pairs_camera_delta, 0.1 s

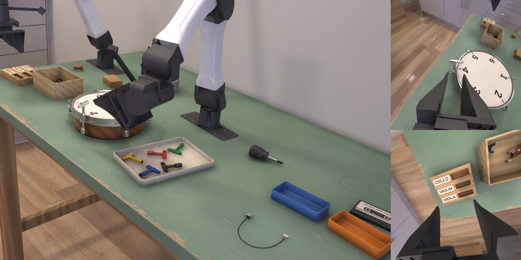R -590 -278 1489, -8 89 45, 66 39 -65, 75. L -234 -78 1126, -77 28 57, 47 -35 81, 32. Camera 568, 10 -90 -43

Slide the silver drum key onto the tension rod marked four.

R: position x=+0 y=+0 z=+0 | L: position x=+2 y=-6 z=-3 rotation rx=-0.1 ry=+0.0 rz=+0.1
